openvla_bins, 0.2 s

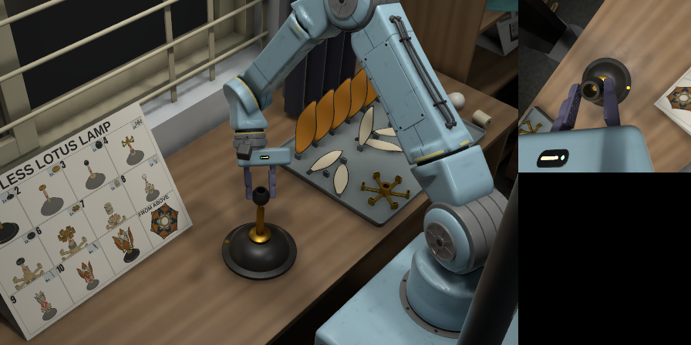R -14 40 1382, 5 100 6, -99 5 -11, 34. Base. Camera 1139, 2 -74 -67

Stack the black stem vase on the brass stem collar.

128 136 135 128 128 128 1 128 128 128
